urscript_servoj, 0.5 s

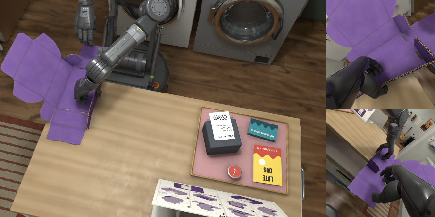R joints 67 32 -103 134 18 -92 98, 324 -54 915, 6 1 -100, 99 14 6, 51, tips 20 21 125, 21 94 125, 4 80 125, -13 76 120, -25 65 109. L joints 64 0 -63 35 74 -69 -58, 560 11 843, -4 23 -97, -11 97 23, 42, tips 15 -18 124, 21 -75 125, 4 -76 125, -12 -75 122, -28 -77 109. Torso joints 369. Base. Camera 1189 370 1988, -48 -5 -87, -19 98 5
servoj([1.1700, 0.5596, -1.7944, 2.3359, 0.3203, -1.6031, 1.7023]) # right
rq_move(119) # right
set_thumb([0.020, 0.021, 0.125]) # right
set_index([0.021, 0.094, 0.125]) # right
set_middle([0.004, 0.080, 0.125]) # right
set_ring([-0.013, 0.076, 0.120]) # right
set_little([-0.025, 0.065, 0.109]) # right
servoj([1.1084, 0.0052, -1.1011, 0.6052, 1.2980, -1.2050, -1.0109]) # left
rq_move(143) # left
set_thumb([0.015, -0.018, 0.124]) # left
set_index([0.021, -0.075, 0.125]) # left
set_middle([0.004, -0.076, 0.125]) # left
set_ring([-0.012, -0.075, 0.122]) # left
set_little([-0.028, -0.077, 0.109]) # left
set_torso([0.369])
set_base([0.000, 0.000, 0.0000])

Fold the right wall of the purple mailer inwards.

servoj([1.0419, 0.4915, -2.0424, 2.3149, -0.2976, -1.7782, 1.8439]) # right
rq_move(58) # right
set_thumb([0.015, 0.002, 0.125]) # right
set_index([0.021, 0.091, 0.126]) # right
set_middle([0.004, 0.092, 0.125]) # right
set_ring([-0.013, 0.092, 0.121]) # right
set_little([-0.027, 0.093, 0.108]) # right
servoj([1.1047, -0.0060, -1.1102, 0.5832, 1.2894, -1.1997, -1.0116]) # left
rq_move(120) # left
set_thumb([0.015, -0.018, 0.125]) # left
set_index([0.021, -0.090, 0.125]) # left
set_middle([0.004, -0.078, 0.126]) # left
set_little([-0.028, -0.078, 0.109]) # left
set_torso([0.367])
set_base([0.000, 0.000, -0.0001])
